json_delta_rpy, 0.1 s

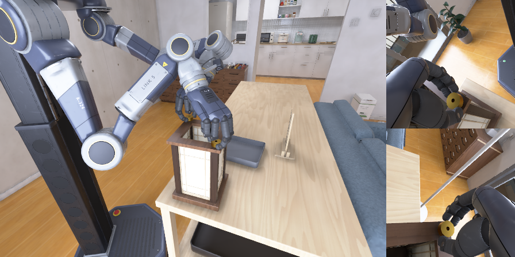R 464 -290 251, 0 0 -100, 52 -86 0, 23, tips 15 27 124, 24 65 126, 6 65 126, -10 40 66, -22 39 59. L 409 -123 251, 0 0 -100, 85 52 0, 23, tips 15 -27 124, 23 -66 125, 7 -65 126, -10 -40 66, -21 -39 60. Base. Camera 368 -698 512, 8 88 -47, 99 -11 -3

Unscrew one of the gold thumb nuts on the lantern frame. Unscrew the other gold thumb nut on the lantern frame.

{"right": {"grip": 0.16, "index": {"index_x": 0.0, "index_y": -1.6, "index_z": 0.0}, "middle": {"middle_x": 0.0, "middle_y": -1.9, "middle_z": 0.0}}, "left": {"grip": 0.19, "thumb": {"thumb_x": 0.0, "thumb_y": 4.1, "thumb_z": 0.1}, "index": {"index_x": 0.0, "index_y": 1.8, "index_z": 0.0}, "middle": {"middle_x": 0.0, "middle_y": 2.0, "middle_z": 0.0}}}
